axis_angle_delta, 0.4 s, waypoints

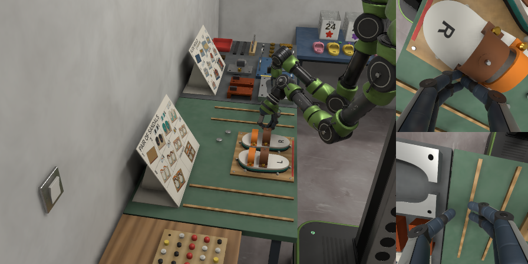R 438 -460 121, -1 0 -100, -26 97 0, 22, tips 0 -20 145, 12 19 147, -12 19 147. L 454 -172 65, 0 0 -100, 87 50 0, 0, tips 0 6 144, 12 -8 147, -12 -3 145. Base. Camera 452 1485 1139, 16 -81 -56, -98 -20 0

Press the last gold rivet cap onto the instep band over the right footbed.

right position: 0.0 0.0 0.0; thumb: 0.0 0.0 0.0; index: 0.0 0.0 0.0; middle: 0.0 0.0 0.0
left position: 0.0 0.0 -0.8; thumb: 0.0 -0.8 -0.3; index: 0.0 0.9 -0.4; middle: 0.0 0.3 -0.1
base: 0.0 0.0 0.0
